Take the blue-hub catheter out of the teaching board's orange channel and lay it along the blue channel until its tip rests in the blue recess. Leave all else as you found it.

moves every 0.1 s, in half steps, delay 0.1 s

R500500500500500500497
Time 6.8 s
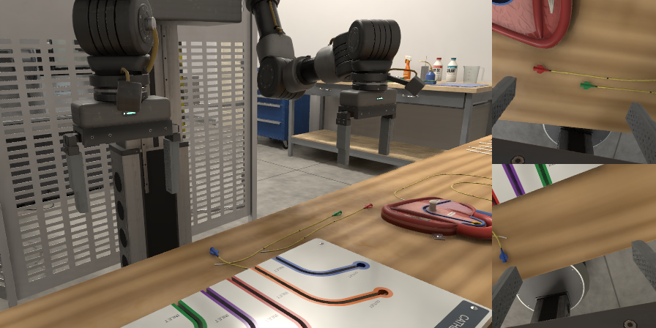C515 R463545377500600500418500443110e409451387 L559548441500600500418500442110e524514507

R503502505
R509506511498502499490
R520514523496504499500
R532522538495506496488
R544530552495508496500
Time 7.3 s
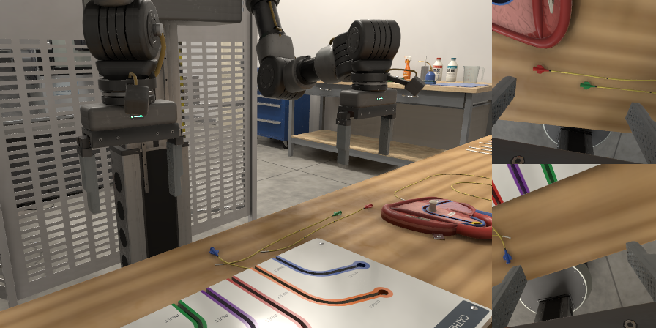C515 R465547380501600498417500444093e410452388 L559548441500600500418500442110e524514507

R553536564493510496489
R559542570491510495500
R561544572491510495492e558538521
R556538567491510495500
R547532557493508496497
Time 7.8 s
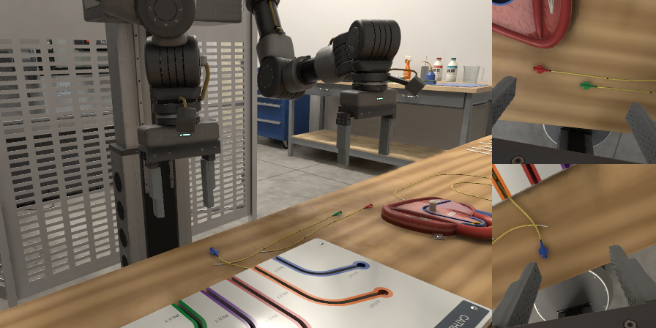C515 R479557397504600492413499451069e421461392 L559548441500600500418500442110e524514507

R534524543495506496500
R523516526497504497500
R512508514
hold
R500500500
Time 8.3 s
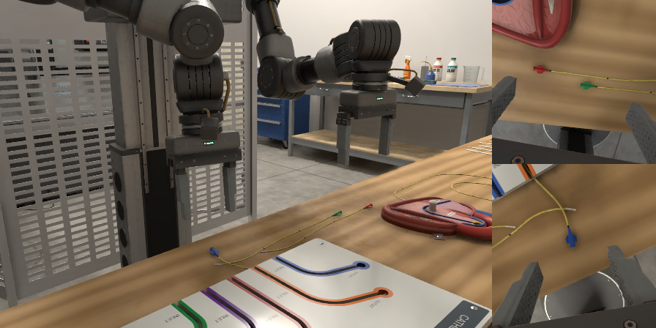C515 R486562405506599488411500455066e429467396 L559548441500600500418500442110e524514507

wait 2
R501508498498500499462
R503518497
R506536496500502500500
R509550492500502500500
R507556492500502500500
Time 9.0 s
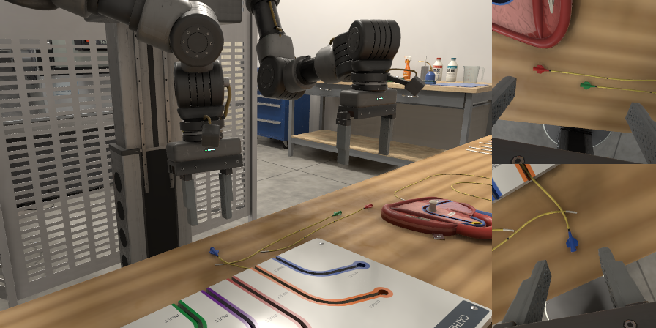C515 R487565404506599487410500456042e430470397 L559548441500600500418500442110e524514507

R507552492
R504540495
R503526499e508512509
R500512500e504500501
hold
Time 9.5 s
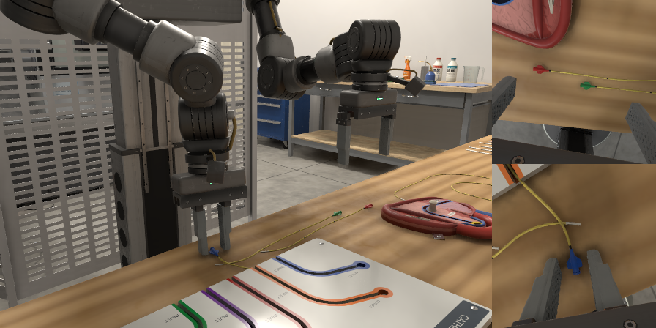C515 R488578403506599488410500456028e433476401 L559548441500600500418500442110e524514507

hold
hold
R501498498498502499497
hold
R500500500500500500500
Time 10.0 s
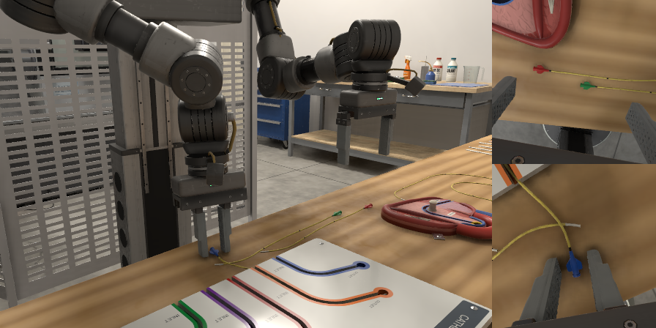C515 R488577402506599487410500457025e433476401 L559548441500600500418500442110e524514507

R499500502500498500497
hold
R500500500500500500497
hold
R500500500500500500497
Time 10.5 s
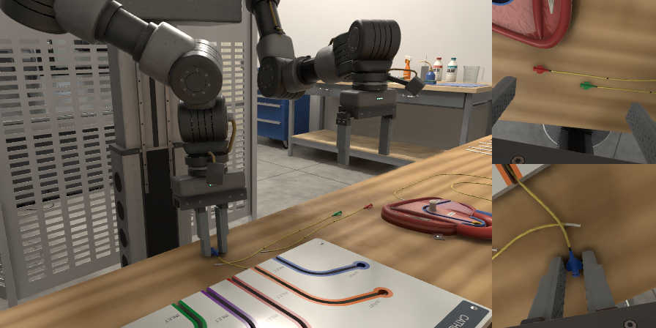C515 R488578402506599487410500457019e433476401 L559548441500600500418500442110e524514507

hold
R500500500500500500497
hold
R500500500500500500497
R500496500
R500492500
R501478496503500499500
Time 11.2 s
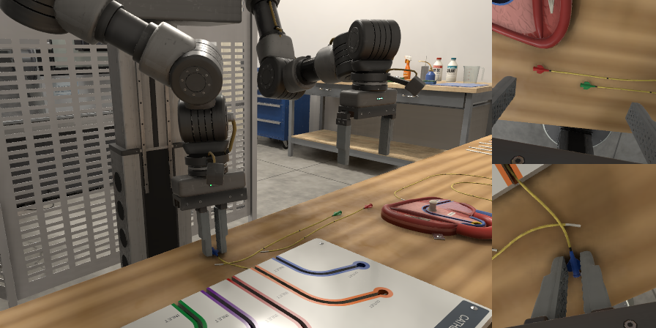C515 R488577402506599487410500456015e433476401 L559548441500600500418500442110e524514507

R502458494503500497500
R504434487504498493500
R509416480506498487500
R514404469510498482500e455442464
R523404463511498478500e456442469
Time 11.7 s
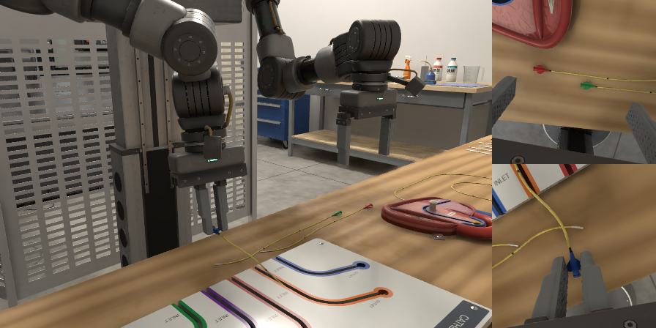C515 R489565400511599490410506456015e427469396 L559548441500600500418500442110e524514507

R533404456511498478500
R542408455513498479500
R552410458511498480500
R557414466510498482500
R560422477506498487500
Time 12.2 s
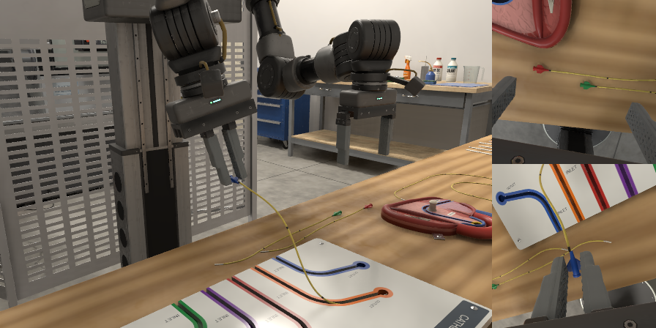C515 R500538388531595501415528456015e420454390 L559548441500600500418500442110e525514507

R557430487505498491500
R552442494e541462503
R547452497
R538460500
R527464500500498500500
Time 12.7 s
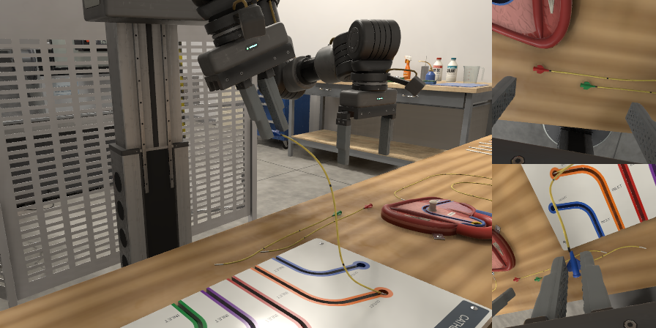C515 R512524386536593504417534456015e428447390 L559548441500600500418500442110e525514507

R517466506
R505470512
R498478520500498500500
R493488527500496500500
R489498532500496500500
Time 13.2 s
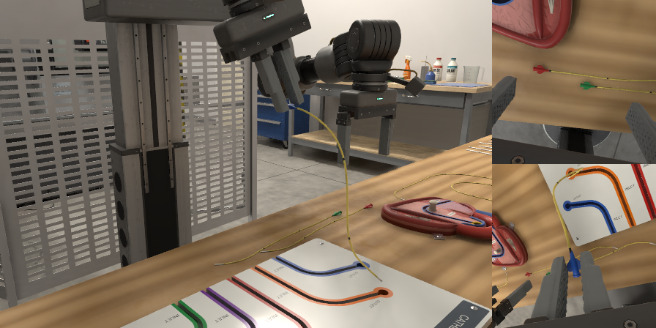C515 R516516388536593505418534455015e431442391 L559548441500600500418500442110e525514507

R489502532500496500500
R490502530500494500500
R489502532
R490502530500496500500
R491504527500496500500
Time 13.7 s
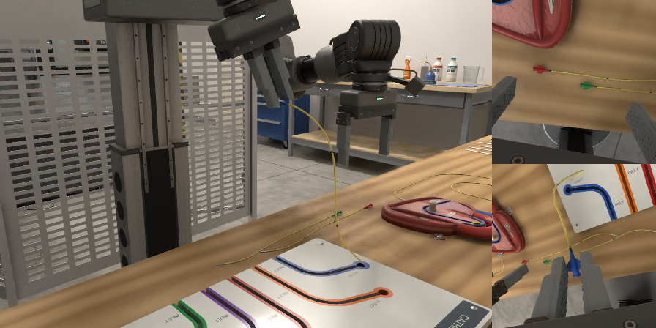C515 R513516396536593506419534452015e428444390 L559548441500600500418500442110e525514507

R493502521
R496502513
R498500508
hold
R499500502500498500500
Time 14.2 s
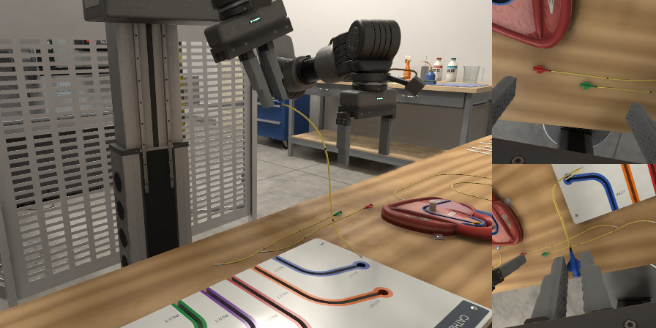C515 R512516401536593507420534450015e427445390 L559548441500600500418500442110e525514507

Re503490499
hold
hold
R503502497
R506508496
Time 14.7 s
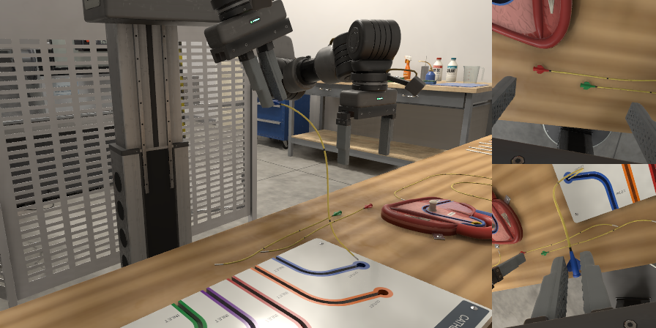C515 R512516401536593507421534450015e427444390 L559548441500600500418500442110e524514507

R505514497
R501518498502500501500
R487522500
R475522500504500501500
R460526502505500504500
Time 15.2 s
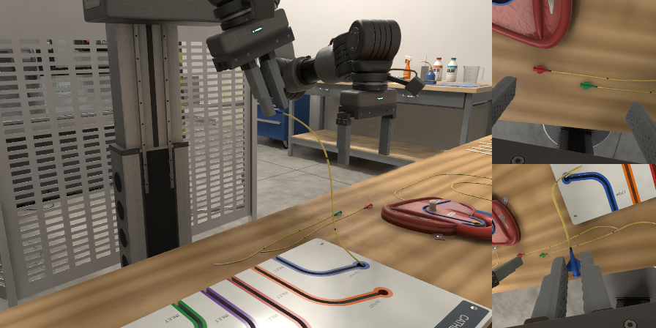C515 R511521400535593508421534450015e426447390 L559548441500600500418500442110e524514507

R451532503507500504500
R444546509510500508500
R443556513511500510500
R450564524508502513500
R459568535505502516500
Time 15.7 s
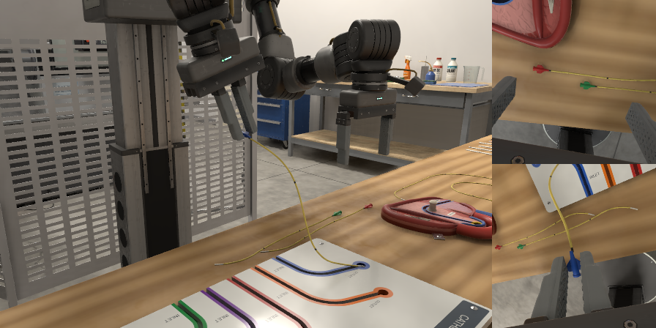C515 R498532402529594515418533453015e418454389 L559548441500600500418500442110e524514507

R467566550502500520500
R474562559500500519500
R486558563500502519500e542528518
R498560565500502519500
R510560558494500517500
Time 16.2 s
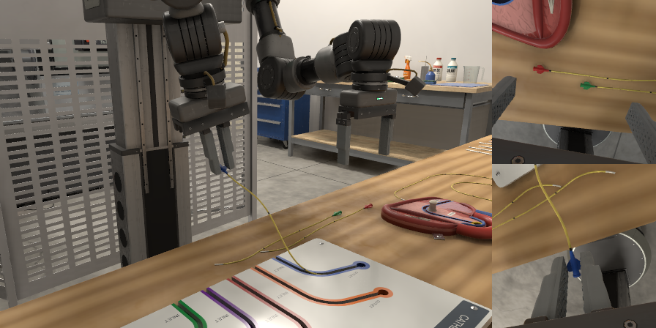C515 R491547414516597516414521454015e424461392 L559548441500600500418500442110e524514507

R510564552491500514500
R491566533487500513500
R469566511485502514500
R463564498482502509500
R470562496480502504500e503530516
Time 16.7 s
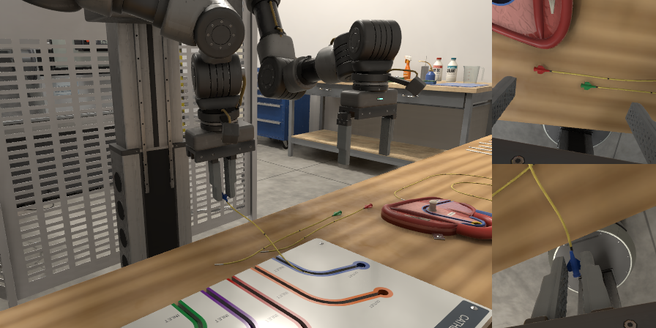C515 R490563424502600508412506454015e436470400 L559548441500600500418500442110e525514507

R477550493478500497500
R485538487480498491500
R487528483484498491500
R487522481487498494500
R494514485491498495500
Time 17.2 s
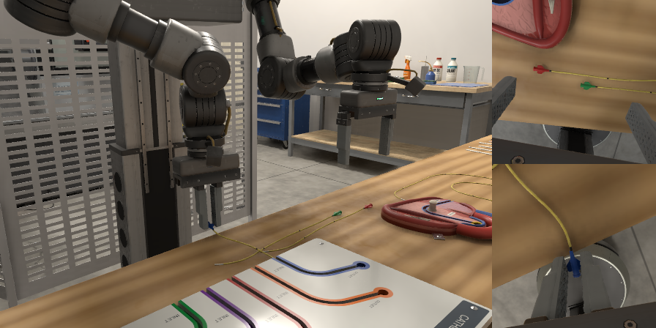C515 R484576421505599491412500453015e433477402 L559548441500600500418500442110e524514507

R501508490
hold
hold
hold
hold
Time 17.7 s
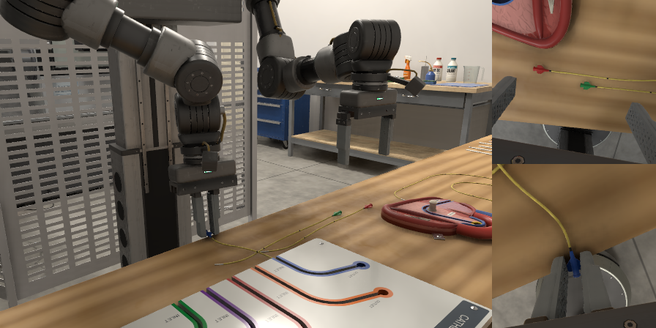C515 R484577419507599488412500452015e432478402 L559548441500600500418500442110e524514507

hold
R500500500500500500513
hold
hold
hold
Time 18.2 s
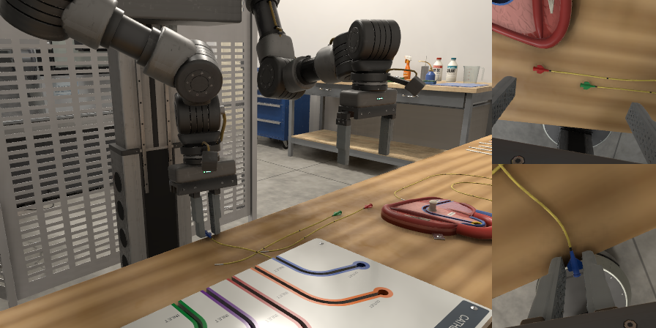C515 R484577419507599488412500452028e432478402 L559548441500600500418500442110e524514507

R500494500
R500484500
R501466498500500500507
R503446497
R507430492500500500530e507452479
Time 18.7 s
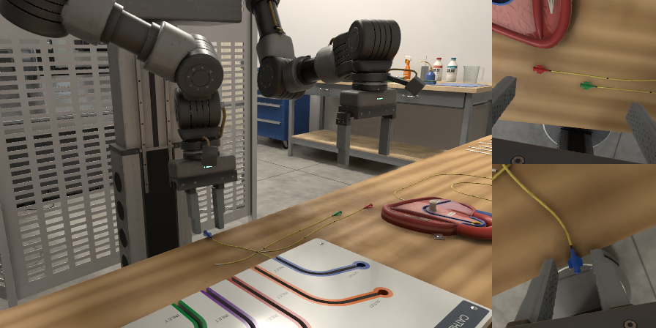C515 R484573419507599488412500452035e432475400 L559548441500600500418500442110e524514507

R513422485e511448480
R518424478499500502540e507460485
R519428479499500502527e501480492
R516442482500500500522e497494497
R511460487e496500499
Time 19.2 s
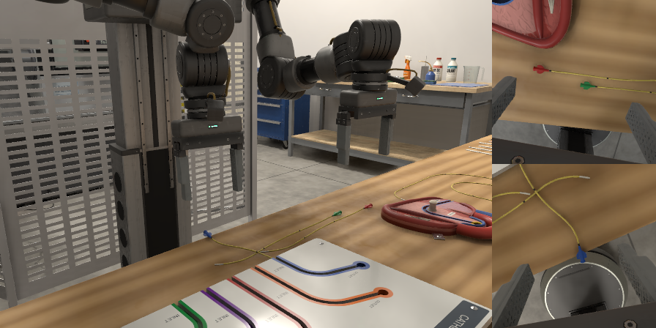C515 R488554415507599488412500452097e432466397 L559548441500600500418500442110e524514507

R504480493e498502499
R501492498e500502500
hold
hold
hold
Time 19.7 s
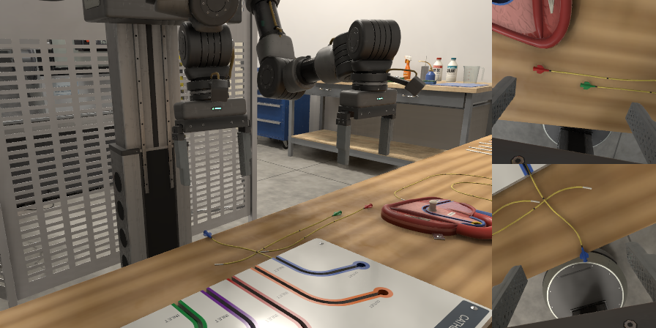C515 R489550414507599488412500452099e432467397 L559548441500600500418500442110e524514507

hold
hold
hold
hold
hold
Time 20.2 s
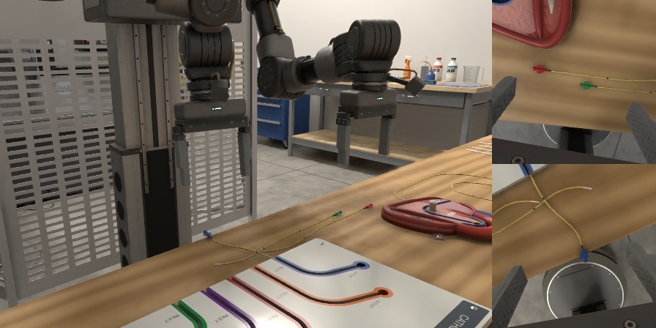C515 R489550414507599488412500452099e432467397 L559548441500600500418500442110e524514507

hold
hold
hold
hold
hold
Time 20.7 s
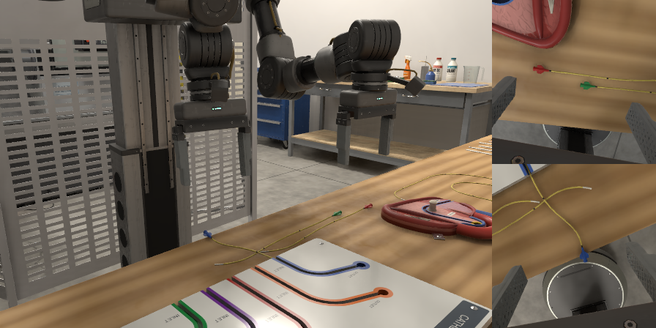C515 R489550414507599488412500452099e432467397 L559548441500600500418500442110e524514507

done
